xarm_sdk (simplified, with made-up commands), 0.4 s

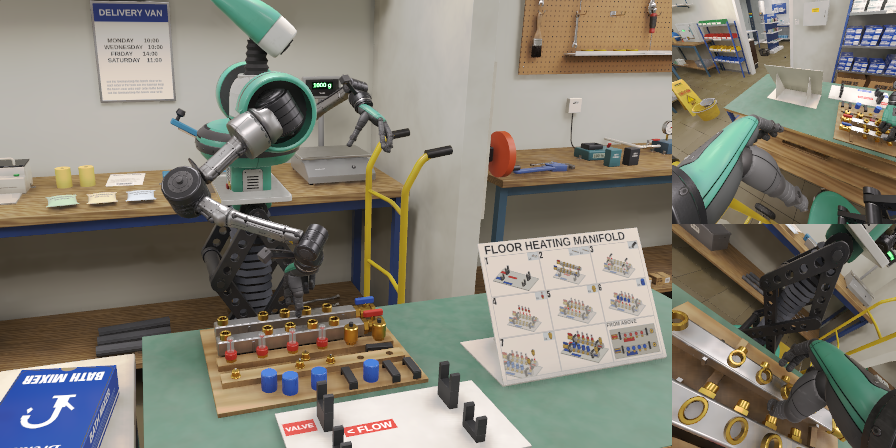R 6 -401 77, 0 0 -100, 1 100 0, 52, tips 15 13 124, 24 81 126, 6 80 125, -10 40 66, -22 39 59. L 336 22 369, -39 -38 -84, -66 75 -3, 96, tips 15 12 123, 21 -106 124, 4 -106 125, -13 -107 122, -28 -104 102. Base. Camera -313 -1709 724, 29 90 -31, 95 -30 1
right.set_servo_cartesian([5.6, -400.6, 76.8, -179.9, 0.0, 179.6])
right.set_gripper_position(463)
right.move_thumb(15.4, 13.5, 124.5)
right.move_index(23.7, 81.2, 125.6)
right.move_middle(6.1, 80.5, 125.4)
right.move_ring(-10.0, 40.0, 65.8)
right.move_little(-21.7, 38.9, 59.3)
left.set_servo_cartesian([335.9, 21.7, 368.5, -177.8, -32.5, -139.8])
left.set_gripper_position(850)
left.move_thumb(15.1, 12.0, 123.1)
left.move_index(21.1, -105.7, 124.2)
left.move_middle(4.0, -106.2, 125.3)
left.move_ring(-12.5, -106.9, 121.5)
left.move_little(-28.1, -104.4, 102.2)
base.move(0.0, 0.0, 0.0)

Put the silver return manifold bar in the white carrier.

right.set_servo_cartesian([5.9, -401.0, 51.1, -179.8, 0.1, 179.6])
right.set_gripper_position(340)
right.move_thumb(15.4, 19.9, 124.5)
right.move_index(23.7, 72.2, 125.6)
right.move_middle(6.0, 72.0, 125.4)
right.move_ring(-10.0, 40.0, 65.6)
right.move_little(-21.4, 38.9, 59.2)
left.set_servo_cartesian([336.0, 21.6, 368.5, -177.9, -32.5, -139.8])
